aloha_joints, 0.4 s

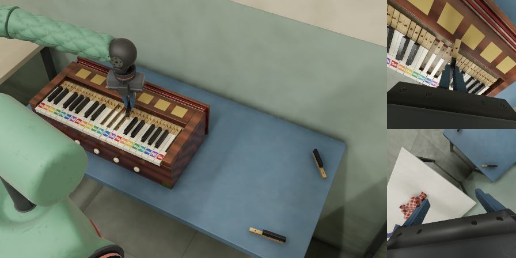R joints 119 57 -105 88 -75 100 -130, 809 -462 438, 0 0 -100, 35 94 0, 110. L joints 115 74 -116 135 93 -83 -81, 534 342 199, 0 0 -100, 64 -77 0, 9. Torso joints 571. Camera -18 -520 1243, 46 46 -76, 72 -69 1
[2.005, 1.290, -2.023, 2.362, 1.624, -1.457, -1.409, 0.08, 2.084, 0.995, -1.831, 1.531, -1.302, 1.750, -2.261, 1.00, 0.571]

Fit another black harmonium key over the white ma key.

[2.059, 1.462, -2.054, 2.432, 1.602, -1.534, -1.852, 0.00, 2.082, 0.991, -1.832, 1.524, -1.302, 1.751, -2.264, 1.00, 0.569]
